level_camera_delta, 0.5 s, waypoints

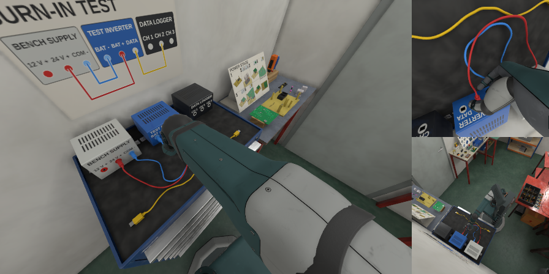R -115 411 348, -4 44 90, -53 75 -39, 16, tips 15 26 124, 15 71 125, 6 43 75. Base. Head 55 50. Camera 1441, 0 77 64, 100 0 0

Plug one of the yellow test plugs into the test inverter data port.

R578477488482561532499t500499500i500496500m500500500 B500500500 E499500
